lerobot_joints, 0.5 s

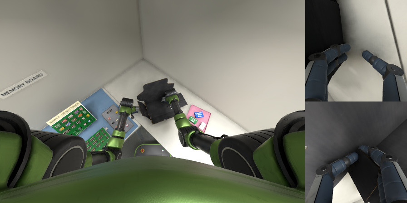R joints -10 11 70 -17 -77 -62, 565 -114 16, 26 40 -88, 11 89 44, 0, tips 0 -4 141, 12 14 148, -12 7 146. L joints -8 -6 95 -9 -89 -66, 449 126 47, 20 -49 -85, -20 83 -52, 26, tips 0 21 145, 12 -20 147, -12 -25 147. Torso joints 812. Base. Head 0 63. Camera 94 -1 938, 45 0 -89, 0 -100 0
{"right_j1.pos": -10.4, "right_j2.pos": 11.1, "right_j3.pos": 70.0, "right_j4.pos": -16.7, "right_j5.pos": -76.9, "right_j6.pos": -62.4, "right_grip.pos": 0, "right_thumb_x.pos": 0.0, "right_thumb_y.pos": -4.2, "right_thumb_z.pos": 140.8, "right_index_x.pos": 11.5, "right_index_y.pos": 13.6, "right_index_z.pos": 148.2, "right_middle_x.pos": -11.5, "right_middle_y.pos": 6.9, "right_middle_z.pos": 145.6, "left_j1.pos": -7.7, "left_j2.pos": -6.0, "left_j3.pos": 95.0, "left_j4.pos": -9.5, "left_j5.pos": -88.6, "left_j6.pos": -66.1, "left_grip.pos": 21, "left_thumb_x.pos": 0.0, "left_thumb_y.pos": 20.8, "left_thumb_z.pos": 145.3, "left_index_x.pos": 11.5, "left_index_y.pos": -19.6, "left_index_z.pos": 146.5, "left_middle_x.pos": -11.5, "left_middle_y.pos": -24.9, "left_middle_z.pos": 146.6, "t1.pos": 812.4, "forward.pos": 0.0, "left.pos": 0.0, "turn_left.pos": 0.0, "pan.pos": -0.1, "tilt.pos": 63.0}

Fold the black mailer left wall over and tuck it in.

{"right_j1.pos": -10.5, "right_j2.pos": 11.5, "right_j3.pos": 67.9, "right_j4.pos": -16.3, "right_j5.pos": -75.8, "right_j6.pos": -62.4, "right_grip.pos": 0, "right_thumb_x.pos": 0.0, "right_thumb_y.pos": 3.0, "right_thumb_z.pos": 138.9, "right_index_x.pos": 11.5, "right_index_y.pos": -3.3, "right_index_z.pos": 141.1, "right_middle_x.pos": -11.5, "right_middle_y.pos": -2.7, "right_middle_z.pos": 141.7, "left_j1.pos": -8.2, "left_j2.pos": -16.6, "left_j3.pos": 103.3, "left_j4.pos": -3.9, "left_j5.pos": -82.1, "left_j6.pos": -47.4, "left_grip.pos": 33, "left_thumb_x.pos": 0.0, "left_thumb_y.pos": 29.6, "left_thumb_z.pos": 145.4, "left_index_x.pos": 11.5, "left_index_y.pos": -28.8, "left_index_z.pos": 146.5, "left_middle_x.pos": -11.5, "left_middle_y.pos": -33.2, "left_middle_z.pos": 145.6, "t1.pos": 811.7, "forward.pos": -0.1, "left.pos": -0.1, "turn_left.pos": 0.0, "pan.pos": 0.1, "tilt.pos": 63.0}
